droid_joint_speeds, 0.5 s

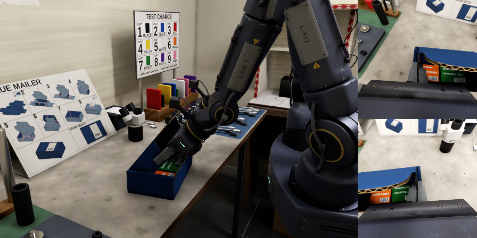R joints -64 48 -40 128 42 -20 -8, 466 -56 116, 72 -1 -70, -2 -100 -1, 2. L joints -41 35 -30 134 28 -28 -16, 465 137 115, 71 0 -70, 0 -100 0, 2. Torso joints 470. Base. Camera 233 802 469, 25 -91 -33, -96 -27 1

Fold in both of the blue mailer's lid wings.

[0.13, 0.10, 0.23, 0.11, -0.10, -0.48, 0.19, 0.80, 0.16, 0.17, 0.16, 0.13, -0.21, -0.53, 0.25, 1.00, 0.000, 0.000, 0.000, 0.000]
